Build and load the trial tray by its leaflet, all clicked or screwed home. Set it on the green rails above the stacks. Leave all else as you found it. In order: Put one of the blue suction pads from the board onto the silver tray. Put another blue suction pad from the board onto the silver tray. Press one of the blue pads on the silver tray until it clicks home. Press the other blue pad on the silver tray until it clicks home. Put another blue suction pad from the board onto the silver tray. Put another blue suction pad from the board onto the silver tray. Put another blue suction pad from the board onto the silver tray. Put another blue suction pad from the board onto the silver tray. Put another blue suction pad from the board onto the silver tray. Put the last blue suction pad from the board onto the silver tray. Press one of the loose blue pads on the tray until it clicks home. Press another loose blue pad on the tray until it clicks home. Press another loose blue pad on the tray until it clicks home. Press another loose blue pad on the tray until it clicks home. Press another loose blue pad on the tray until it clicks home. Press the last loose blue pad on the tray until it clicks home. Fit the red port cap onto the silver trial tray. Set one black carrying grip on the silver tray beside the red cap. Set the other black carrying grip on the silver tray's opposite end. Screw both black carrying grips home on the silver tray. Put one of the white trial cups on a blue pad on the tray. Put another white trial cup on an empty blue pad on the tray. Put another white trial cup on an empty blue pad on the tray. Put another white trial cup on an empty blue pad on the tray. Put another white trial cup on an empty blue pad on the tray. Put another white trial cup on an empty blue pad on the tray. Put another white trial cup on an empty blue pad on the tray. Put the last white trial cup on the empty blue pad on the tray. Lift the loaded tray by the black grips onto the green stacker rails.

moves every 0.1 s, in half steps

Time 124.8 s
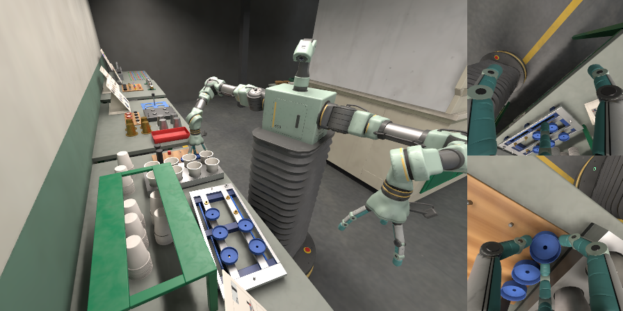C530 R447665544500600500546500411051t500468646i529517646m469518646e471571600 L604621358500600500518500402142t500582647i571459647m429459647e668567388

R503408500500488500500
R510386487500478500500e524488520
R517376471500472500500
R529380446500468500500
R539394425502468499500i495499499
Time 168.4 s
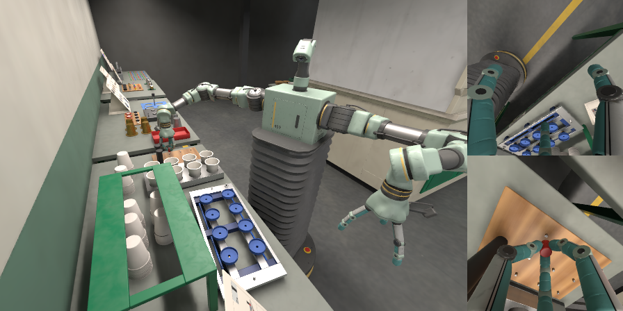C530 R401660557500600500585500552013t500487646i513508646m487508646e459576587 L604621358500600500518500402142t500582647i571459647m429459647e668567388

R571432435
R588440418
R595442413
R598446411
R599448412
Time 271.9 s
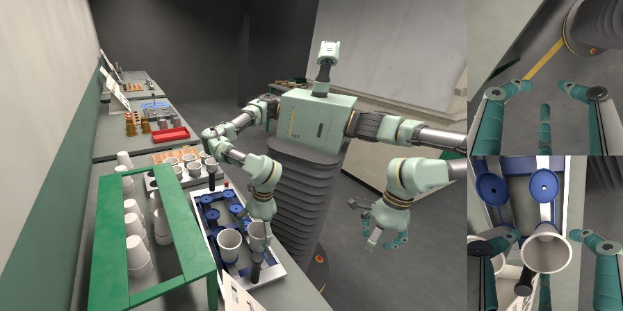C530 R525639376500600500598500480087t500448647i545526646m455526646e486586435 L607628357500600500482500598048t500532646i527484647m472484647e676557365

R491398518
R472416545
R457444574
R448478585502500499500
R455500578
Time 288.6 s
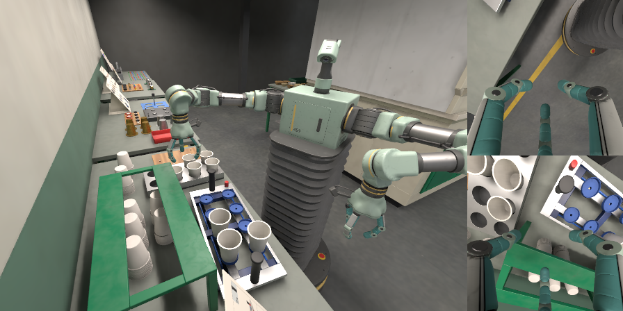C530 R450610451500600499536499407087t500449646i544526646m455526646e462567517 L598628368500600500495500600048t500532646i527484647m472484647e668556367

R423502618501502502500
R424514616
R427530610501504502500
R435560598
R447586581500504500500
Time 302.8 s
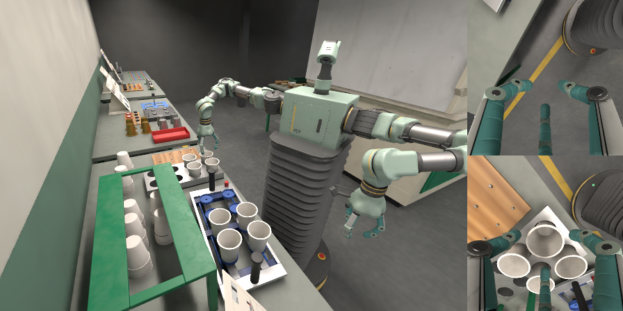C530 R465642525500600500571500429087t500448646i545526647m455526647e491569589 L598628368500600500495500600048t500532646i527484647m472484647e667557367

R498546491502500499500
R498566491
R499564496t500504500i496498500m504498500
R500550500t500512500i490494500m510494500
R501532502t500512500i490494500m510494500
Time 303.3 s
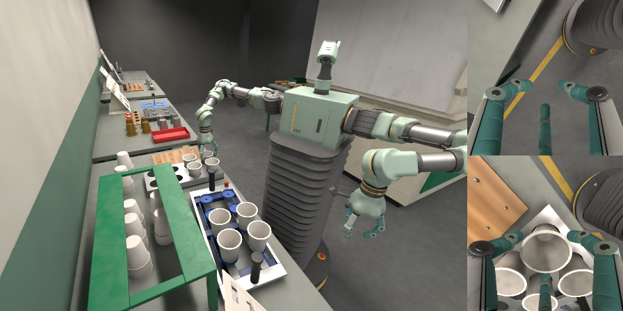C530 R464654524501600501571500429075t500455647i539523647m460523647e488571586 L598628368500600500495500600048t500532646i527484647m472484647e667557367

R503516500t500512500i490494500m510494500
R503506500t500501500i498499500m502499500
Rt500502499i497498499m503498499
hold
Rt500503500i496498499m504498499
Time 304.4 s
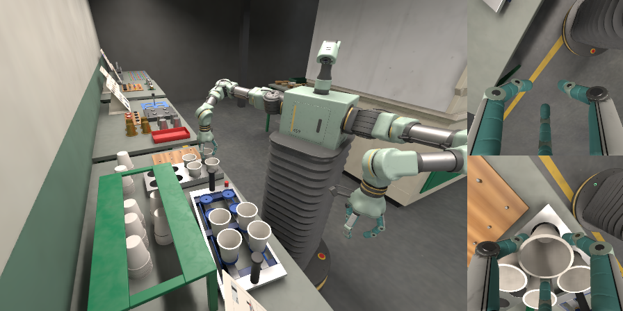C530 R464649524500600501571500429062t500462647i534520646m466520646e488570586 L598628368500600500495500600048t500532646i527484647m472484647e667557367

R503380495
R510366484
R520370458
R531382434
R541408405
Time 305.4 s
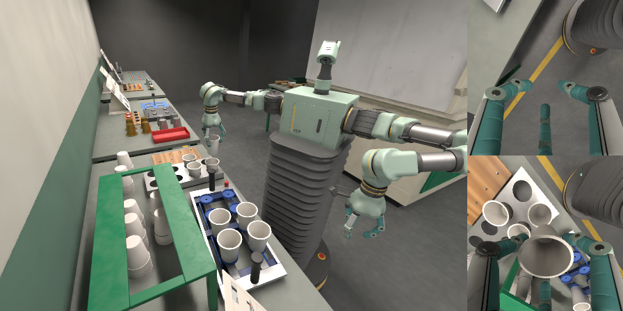C530 R478615492500600501571501429062t500462647i534520646m466520646e471573562 L598628368500600500495500600048t500532646i527484647m472484647e667556367

R560468367
R560472367
R560480367
R560488367
R560502367
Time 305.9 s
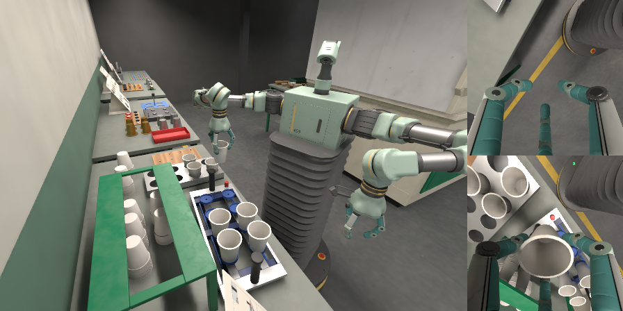C530 R489611465500600501571501429061t500462647i534519646m466520646e462573529 L598628368500600500495500600048t500532646i527484647m472484647e668556367

R560514367
R558526368
R558536371
R556542372
R554544376
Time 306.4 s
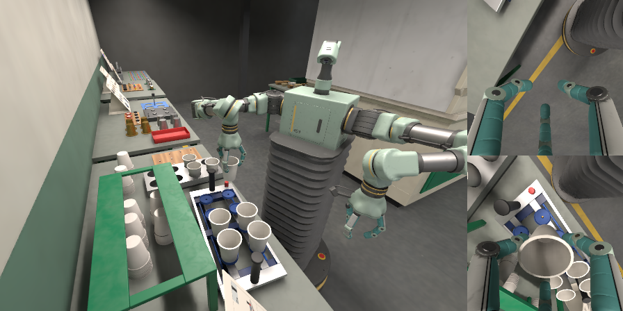C530 R501617438500600502571501429061t500462647i534519646m466520646e465576498 L598628368500600500495500600048t500532646i527484647m472484647e668556367

R550542387
R544536405
R529524438
hold
hold
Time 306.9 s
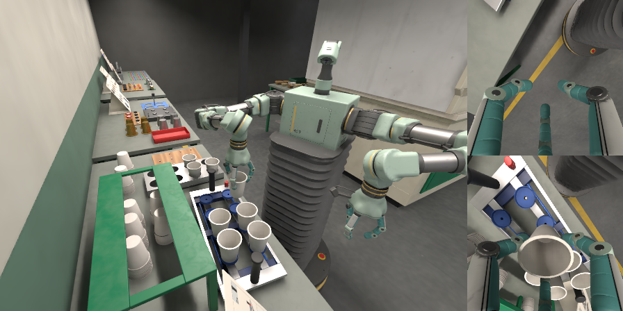C530 R507623422500600501571501429061t500462647i534519646m466520646e472580481 L598628368500600500495500600048t500532646i527484647m472484647e668556367

hold
hold
hold
hold
hold
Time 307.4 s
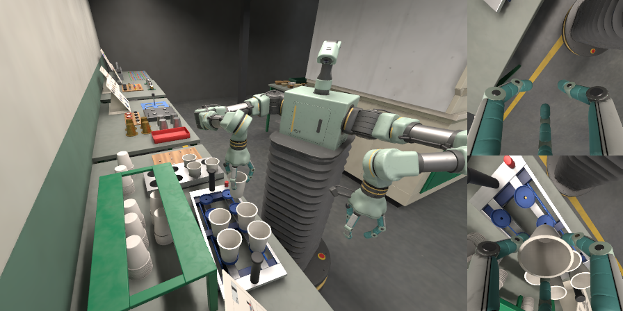C530 R507623422500600501571500429061t500462647i534519646m466520646e472580481 L598628368500600500495500600048t500532646i527484647m472484647e668556367

hold
R498498504
hold
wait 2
R501530504
R501560504
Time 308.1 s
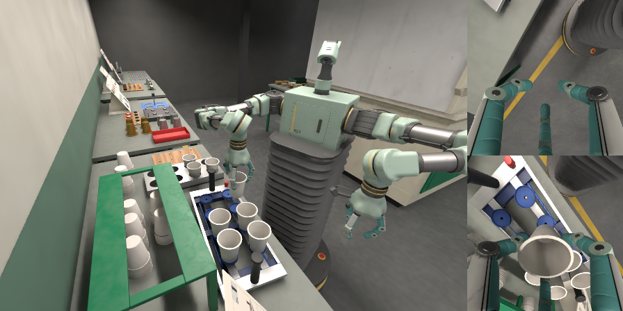C530 R507624422500600501571500429061t500462647i533519646m466520646e472581481 L598628368500600500495500600048t500532646i527484647m472484647e668556367

R501588504
R501590504
R501574504
R501552504
R500534503
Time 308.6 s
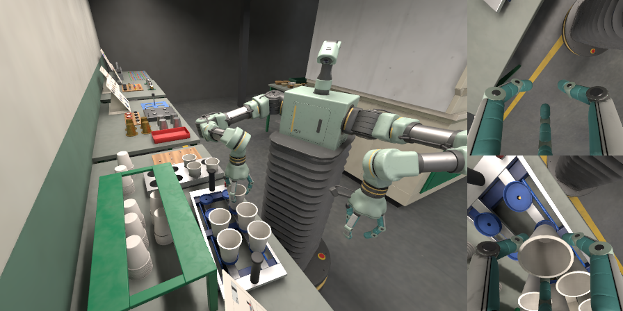C530 R507640423500600501571500429061t500462647i533519646m466520646e473592483 L598628368500600500495500600048t500532646i527484647m472484647e668556367

R501526502
R500516503
Ri499499500m501498500
R500502503t500501500m500499500
Rt500499500i501501500m499501500
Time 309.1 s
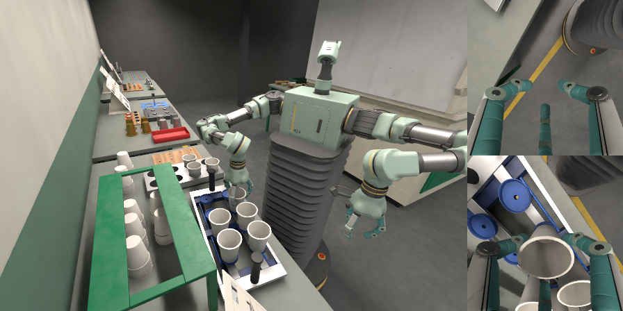C530 R507643423500600501571500429061t500462647i534519646m466519646e474594483 L598628368500600500495500600048t500532646i527484647m472484647e668556367

Rt500497500i502502500m498502500
Rt500496500i503502500m497503500
Rt500495500i504503500m496503500
Rt500488500i510506500m490506500
Ri509505500m492505500
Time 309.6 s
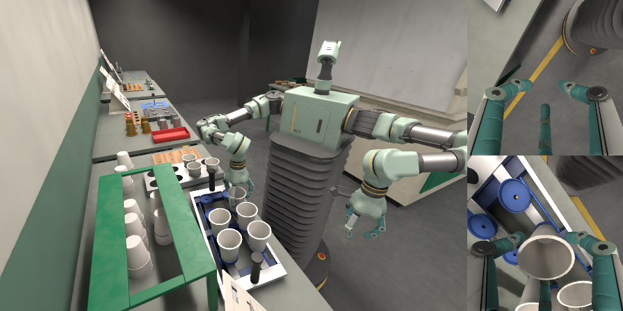C530 R507644423500600501571500429078t500453647i540524646m459524647e474594483 L598628368500600500495500600048t500532646i527484647m472484647e668556367

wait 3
Rm499500500
hold
hold
R500468503
R500438503
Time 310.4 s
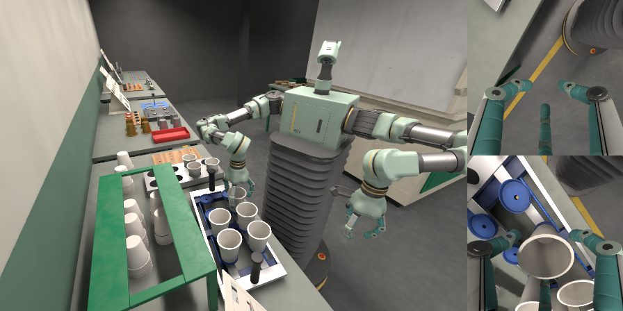C530 R507642423500600501571500429087t500448647i545526646m455526646e474594483 L598628368500600500495500600048t500532646i527484647m472484647e668556367

R498402504
R494388512
R476402537
R454430568
R433460595500500500500
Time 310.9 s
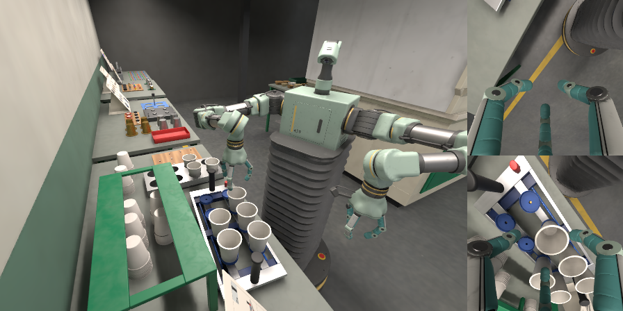C530 R503624428500600501571500429088t500448647i545526646m455526646e470582486 L598628368500600500495500600048t500532646i527484647m472484647e668556367

R423480611
R419490617
R419496617
R419500617
R419502617
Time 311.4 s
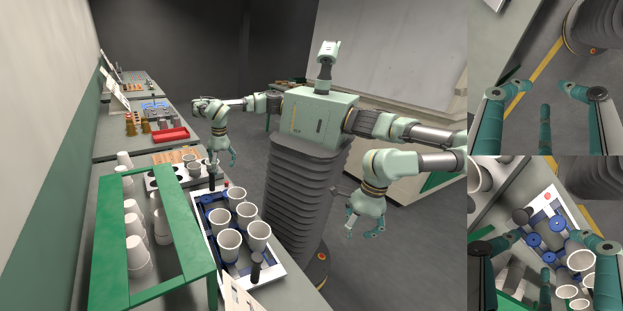C530 R487623451500600500571500429088t500448647i545526646m455526646e463579512 L598628368500600500495500600048t500532646i527484647m472484647e668556367

R419506617
R419510617
R420516614
R420520614
R420522614
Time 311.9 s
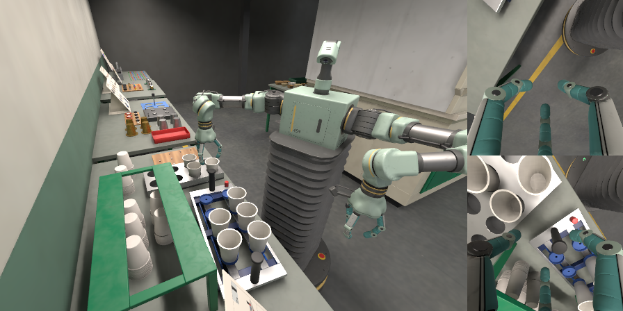C530 R472625471501600500571500429088t500448647i545526646m455526646e464578540 L598628368500600500495500600048t500532646i527484647m472484647e668556367

R420522614
R422524614
R422526614
R422526614
R421528612498500501500
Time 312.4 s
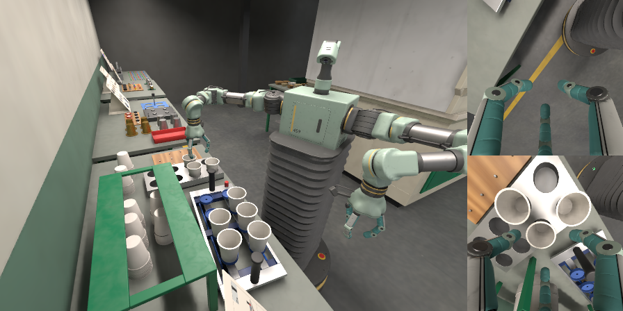C530 R454631496501600500571500429088t500448647i545526646m455526646e471576562 L598628368500600500495500600048t500532646i527484647m472484647e668556367

R423528611
R428532605
R446544580
R468552549
R486542521
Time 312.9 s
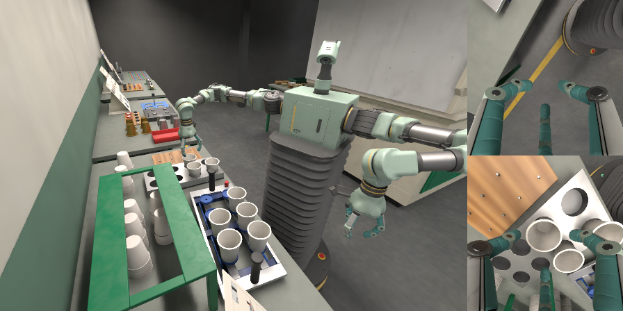C530 R442640513501600500571499430088t500448647i545526646m455526646e478575573 L598628368500600500495500600048t500532646i527484647m472484647e668556367

R496524508
hold
hold
hold
hold
hold
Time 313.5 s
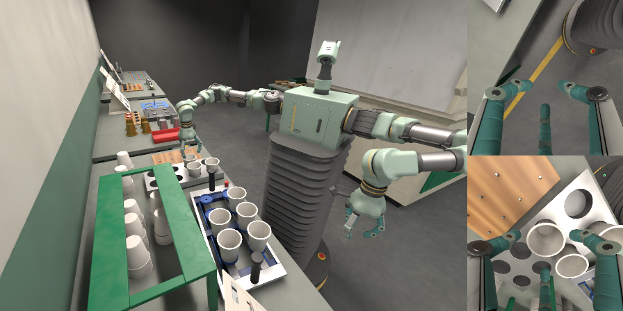C530 R442642513500600500571500429088t500448647i545526646m455526646e478575574 L598628368500600500495500600048t500532646i527484647m472484647e667556367

R504496499
hold
R503496497
hold
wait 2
R503522500
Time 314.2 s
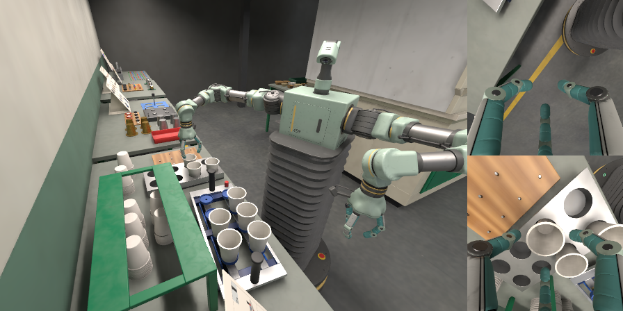C530 R442642513500600500571500429088t500448647i545526646m455526646e478575573 L598628368500600500495500600048t500532646i527484647m472484647e667556367

R503546500501500502500
R504566502
R501564502t500504500i496498500m504498500
R501550502t500512500i489494500m511494500
R503532500t500512500
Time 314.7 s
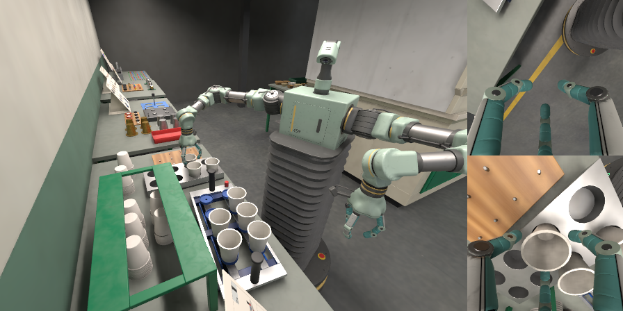C530 R442653513500600500571500429080t500452647i542524646m458524646e477577572 L598628368500600500495500600048t500532646i527484647m472484647e667556367

R503516500t500512500i490494500m510494500
Rt500501500i499499500m501499500
Rt500501500i498498500m502499500
hold
Rt500503500i496498500m504498500
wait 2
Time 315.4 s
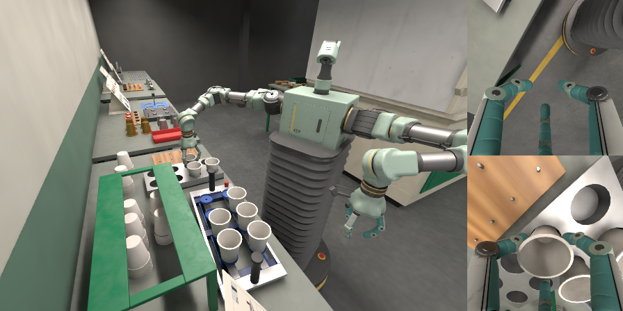C530 R442655513500600500571500429062t500461647i534520647m466520647e477578571 L598628368500600500495500600048t500532646i527484647m472484647e667556367

Rt500502499
R503490500
R503474500i497498499
R501448502
R501420502500496500500
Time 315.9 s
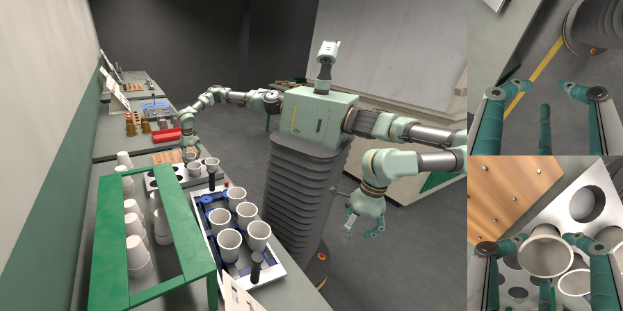C530 R442652513500600500571500429062t500462646i534519647m466520647e477577572 L598628368500600500495500600048t500532646i527484647m472484647e667556367

R503394497500488500500
R507374492500476500500
R514368473500466500500
R524374450500460500500
R536394420500456500500
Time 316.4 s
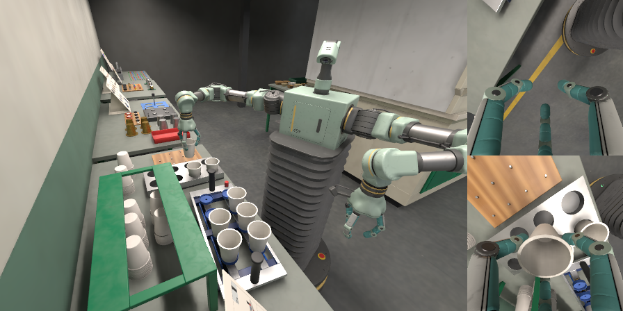C530 R444627508499600500583500444061t500462646i534519646m466519647e477574572 L598628368500600500495500600048t500532646i527484647m472484647e667556367

R545418397502456499500
R551438382502456499500e449498402
R555454374502456499500e451496391
R558460371500456500500e454490386
R558464371500456500500
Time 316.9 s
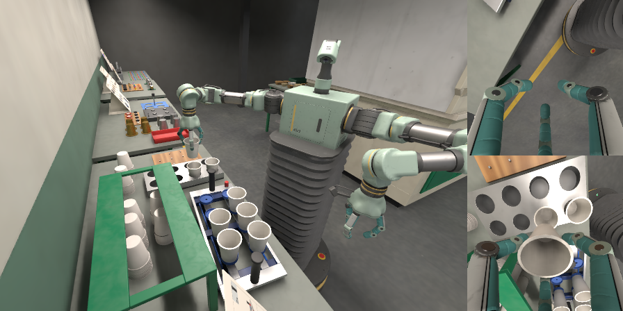C530 R453616484500600500596500472061t500462646i534519646m466519647e468574554 L598628368500600500495500600048t500532646i527484647m472484647e667556367

R558466371500458500500
R557468370500458500500
R557476367497458500500
R557488367497456500500
R558502368497456500500
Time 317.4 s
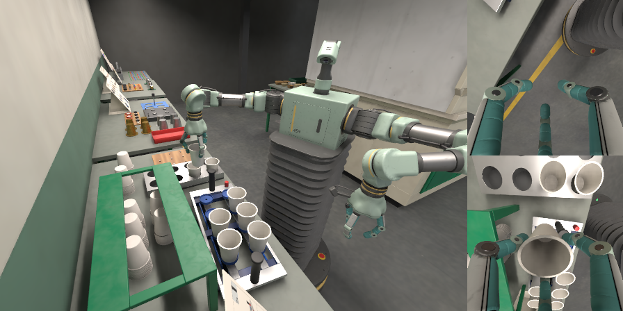C530 R465612457500600500600500501061t500462646i534519646m467519647e462571528 L598628368500600500495500600048t500532646i527484647m472484647e668556367

R557514370500456500500
R558524371500456500500
R556532372500456500500
R556536372497458500500
R555538374497458500500
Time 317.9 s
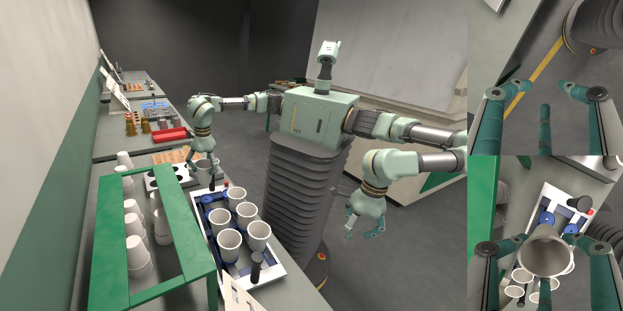C530 R476617431500600500595500531061t500462646i534519646m467519647e465572502 L598628368500600500495500600048t500532646i527484647m472484647e668556367

R553536380497460500500
R547532393498464501500
R536524420498472501500
R522512454
hold
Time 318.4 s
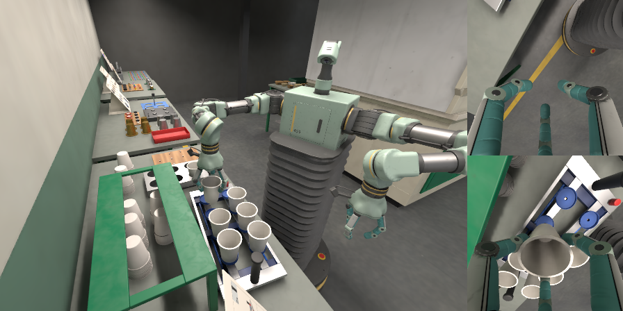C530 R483623413500600500586500550061t500462646i534519646m467519647e471574482 L598628368500600500495500600048t500532646i527484647m472484647e668556367

hold
hold
hold
R500498503
hold
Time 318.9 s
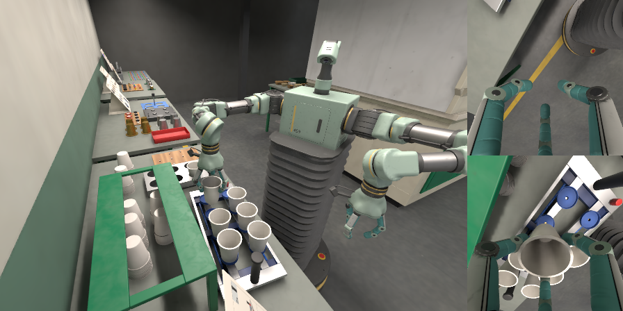C530 R483623413500600500586500550061t500462646i534519646m467519647e472574482 L598628368500600500495500600048t500532646i527484647m472484647e668556367

R498498504
hold
hold
R501532504
R504562505
R504590505e506568495
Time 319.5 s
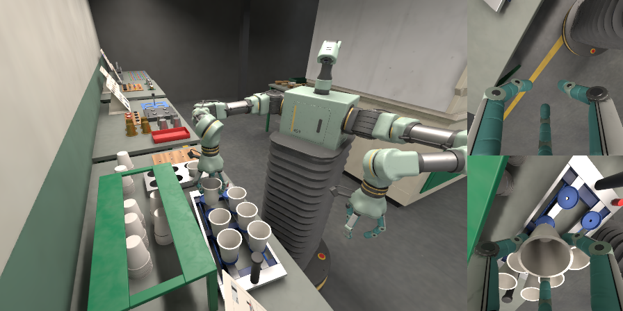C530 R483627413500600500586500550061t500462646i534519646m467519647e471577482 L598628368500600500495500600048t500532646i527484647m472484647e668556367

R501592504
R500574503
R500554503
R501534504
R503526503
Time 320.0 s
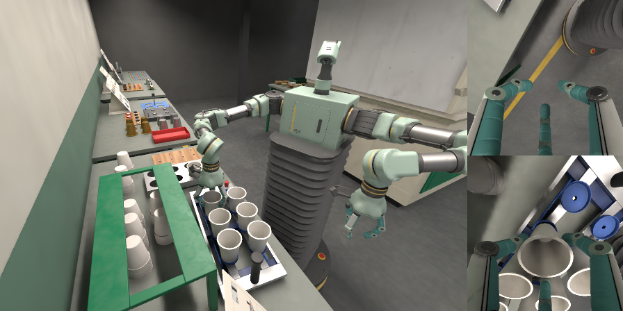C530 R483641413500600500586500550061t500462646i534519646m467519647e472587483 L598628368500600500495500600048t500532646i527484647m472484647e668556367

R501516504
R500508503t500501500i499499500m502499499
Rm501500500
Rt500499500i501501500m499501500
Rt500497500i502502500m497502500
